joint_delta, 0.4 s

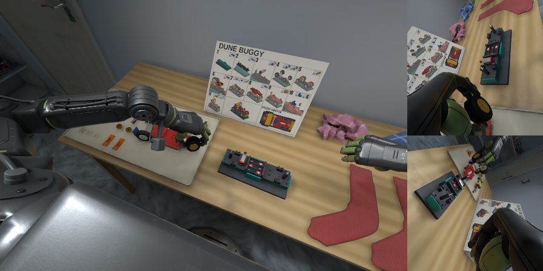R joints 40 68 -45 99 114 -55 -91, 476 -271 159, 43 17 -89, -7 99 15, 0, tips 21 44 80, 17 48 124, 6 43 75, -10 40 66, -22 39 60. L joints 45 69 -60 131 65 -54 4, 367 179 138, 4 3 -100, -57 82 0, 43, tips 15 -18 124, 24 -76 125, 6 -76 125, -10 -43 56, -22 -42 51. Torso joints 447. Base. Head 22 55. Camera 89 27 625, 53 22 -82, 38 -93 0

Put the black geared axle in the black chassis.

R500500500500501500500500t500500500i500500500m500500500r500500500l500500500 L553361473461554433378485t501487498i500506499m500507498r500500500l501500501 B500500500
